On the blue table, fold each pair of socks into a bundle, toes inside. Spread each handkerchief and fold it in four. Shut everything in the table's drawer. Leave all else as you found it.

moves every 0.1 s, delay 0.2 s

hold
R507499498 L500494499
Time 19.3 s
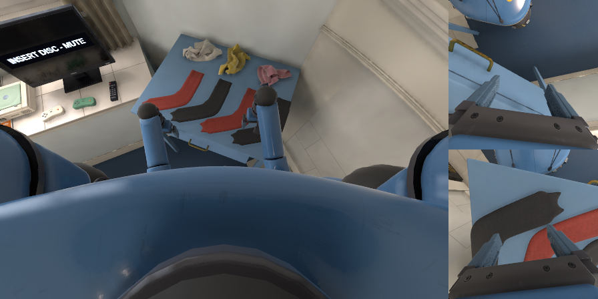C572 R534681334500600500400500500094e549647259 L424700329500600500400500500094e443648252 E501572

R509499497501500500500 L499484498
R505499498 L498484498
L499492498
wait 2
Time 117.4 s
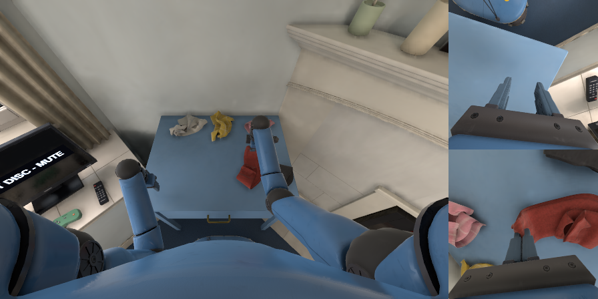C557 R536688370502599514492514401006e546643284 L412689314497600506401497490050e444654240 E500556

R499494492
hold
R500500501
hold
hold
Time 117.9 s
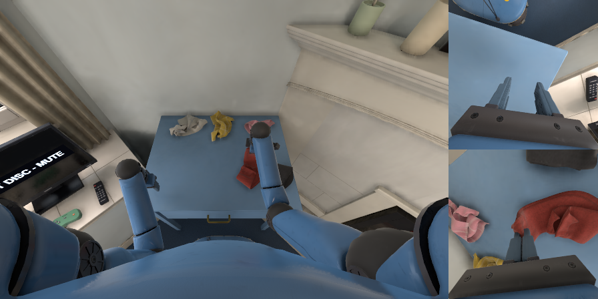C557 R535683364504597523485524404006e546647274 L412689314497600506401497490050e444654240 E500556

hold
R499497494503503499500
R498495487505506498500
R497493482507507498500
R496492480508508498500
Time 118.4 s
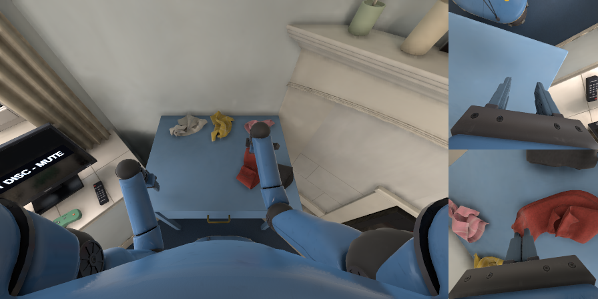C557 R535682363505597525484525405006e546648273 L412689314497600506401497490050e444654240 E500556

R495493479508509497500
R495494479508509497500
R495496480508508496500
R494498481507508496500
R493502482506508496500
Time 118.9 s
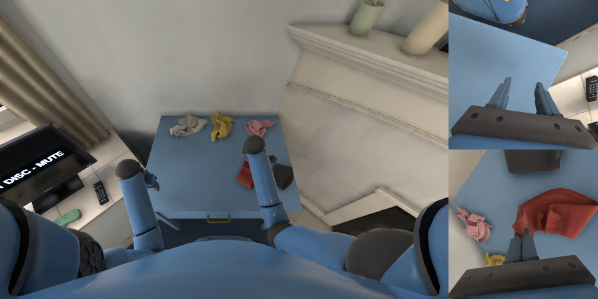C557 R533679352514592537471540413006e547652259 L412689314497600506401497490050e444654240 E500556

R493505483506508495500
R492507483506508494500
R491508483506507494500
R491510484506507495500
R492511484506507495500
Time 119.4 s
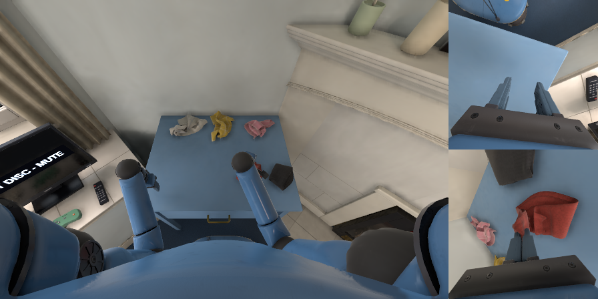C557 R529680342529584545463553424006e548654248 L412689314497600506401497490050e444654240 E500556

R493512485506506496490
R492514486506504498500
R492516486507503498500
R493517487507503498500
R494516489506503499500
